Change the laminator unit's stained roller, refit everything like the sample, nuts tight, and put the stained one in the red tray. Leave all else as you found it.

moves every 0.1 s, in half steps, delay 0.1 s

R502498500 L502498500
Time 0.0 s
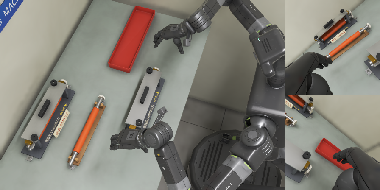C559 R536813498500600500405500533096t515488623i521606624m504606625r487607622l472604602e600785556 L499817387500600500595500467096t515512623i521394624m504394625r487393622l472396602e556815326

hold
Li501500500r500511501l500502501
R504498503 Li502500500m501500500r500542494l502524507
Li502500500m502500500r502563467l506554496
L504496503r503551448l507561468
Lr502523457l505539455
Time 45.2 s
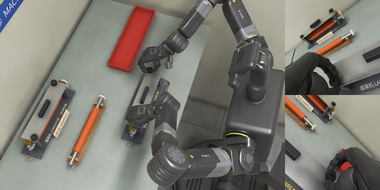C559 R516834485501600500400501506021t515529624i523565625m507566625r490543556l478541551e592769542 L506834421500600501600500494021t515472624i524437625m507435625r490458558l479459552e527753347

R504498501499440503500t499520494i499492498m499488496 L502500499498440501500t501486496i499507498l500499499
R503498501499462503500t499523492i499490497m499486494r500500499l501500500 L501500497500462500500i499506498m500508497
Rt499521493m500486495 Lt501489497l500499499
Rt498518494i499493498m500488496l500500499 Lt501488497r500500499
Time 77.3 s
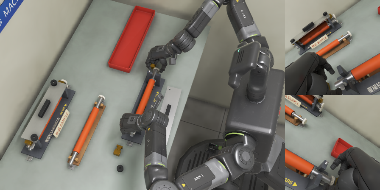C559 R523839490497599490405500531023t515520624i515573626m506544574r490540566l479539560e598776548 L499839417503599510595500469023t515479624i516427626m506456574r490460566l479461559e525778325

R502520499 L500518500
R502526499t500504500i500494499 L502526499i500505500
R500524500t500504500i500494499 L502526499t500496500i500506500
R500516500i500495500 L502518499t500496500
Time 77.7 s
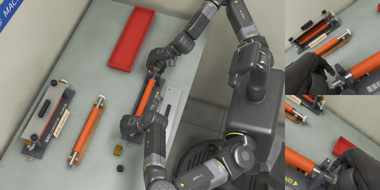C559 R523843490497599490405500531016t515525624i515566625m506544574r490540566l479539560e597778548 L499843417503599510595500469015t515475624i516432626m506456574r490460566l479461559e524779326

R502510499t500503500 L502510499i500506500
R502504499t499504500i500496500 L502504499t500496500i500506500
R502502499i500495500 Lt500496500i500506500
Rt500504500i501495500 Lt500496500i501506500
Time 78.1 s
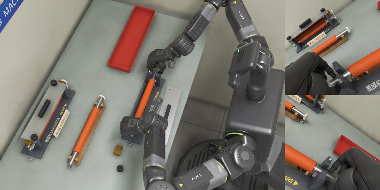C559 R523845490497599490405500531009t515529624i515561625m506544574r490540566l479539560e596779548 L499846417503599510595500469007t515470624i516439626m506456574r490460566l479461559e523781326

Rt500504500i500495500 Lt500498500i500502499
Rt500502500i500500499 Lt500495498i501508497m500500499r500500499
Rt501505499i501493498m500500499l500500499 Lt501488496i502514495m500500497r500500497l500500498
Rt501512496i502487495m500500497r500500497l500500497 Lt501483494i503518493l501500497
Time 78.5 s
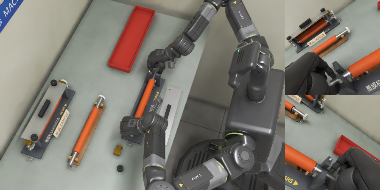C559 R522846490497599490405500531006t515530625i516559626m506544575r490540566l479539560e596779548 L499846417503599510595500469005t515469624i516442625m506456574r490460565l479461559e523781326

Rt502517494i503482493l501500497 L502498499m500500497r500500497
Rm500500497r500500497 Lm500500497r500500497l501499498
Rm500500497r500500497l501501497 Lm500500497r500500497l500500498
Rm500500497 Lm500500497r500500497l500500498
